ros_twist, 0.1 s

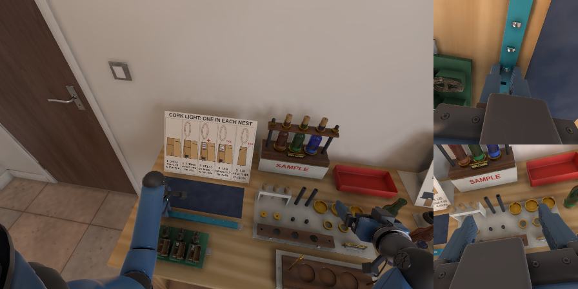R 452 -328 303, 82 0 -57, 0 -100 0, 94. L 469 296 25, 0 0 -100, 100 0 0, 19. Base. Camera 108 14 866, 67 12 -73, 18 -98 0

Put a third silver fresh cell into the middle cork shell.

right_twist: {linear: {x: 0.000, y: 0.000, z: 0.000}, angular: {x: 0.00, y: 0.00, z: 0.00}}
right_gripper: {position: 0.094}
left_twist: {linear: {x: -0.001, y: 0.000, z: -0.004}, angular: {x: 0.00, y: 0.00, z: 0.00}}
left_gripper: {position: 0.009}
cmd_vel: {linear: {x: 0.000, y: 0.000}, angular: {z: 0.00}}
